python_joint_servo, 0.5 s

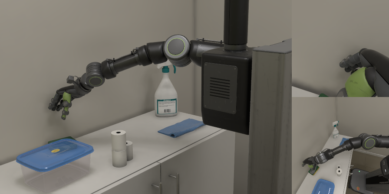R joints 104 -16 33 39 -65 -25 78, 694 150 155, 19 40 -90, 98 -17 13, 78, tips 16 2 113, 25 94 111, 7 98 114, -11 97 112, -29 95 92. Torso joints 778. Camera -538 1004 607, 65 -71 -27, -74 -67 -3
arm.servo_j([1.818, -0.271, 0.573, 0.677, -1.138, -0.435, 1.359])
arm.gripper.move(0.078)
arm.move_thumb(0.016, 0.002, 0.113)
arm.move_index(0.025, 0.094, 0.111)
arm.move_middle(0.007, 0.098, 0.114)
arm.move_ring(-0.011, 0.097, 0.112)
arm.move_little(-0.029, 0.095, 0.092)
torso.move(0.778)

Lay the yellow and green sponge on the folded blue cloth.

arm.servo_j([1.820, -0.266, 0.583, 0.681, -1.150, -0.439, 1.362])
arm.move_thumb(0.016, 0.002, 0.114)
arm.move_index(0.025, 0.097, 0.111)
arm.move_middle(0.006, 0.098, 0.114)
arm.move_ring(-0.012, 0.099, 0.112)
torso.move(0.764)
